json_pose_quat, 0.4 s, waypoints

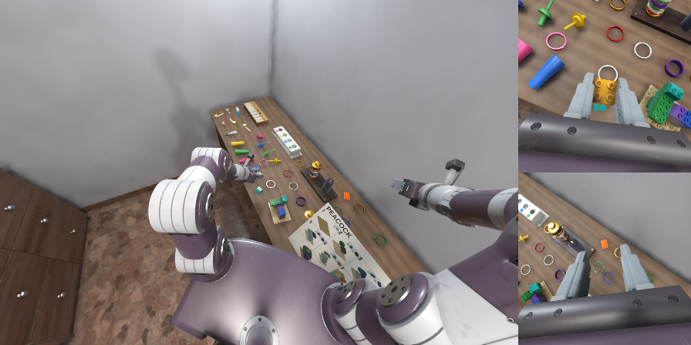R 462 -327 418, 71 1 -70, 1 -100 0, 43. L 518 209 165, 62 -36 -70, -51 -86 -1, 31. Base. Camera 11 22 905, 56 20 -80, 34 -94 0
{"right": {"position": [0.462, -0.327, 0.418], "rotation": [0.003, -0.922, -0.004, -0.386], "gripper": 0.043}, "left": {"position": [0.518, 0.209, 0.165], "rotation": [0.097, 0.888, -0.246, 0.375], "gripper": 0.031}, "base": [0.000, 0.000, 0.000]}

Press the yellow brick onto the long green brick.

{"right": {"position": [0.463, -0.325, 0.419]}, "left": {"position": [0.468, 0.101, 0.131], "rotation": [0.168, 0.824, -0.413, 0.349], "gripper": 0.000}}
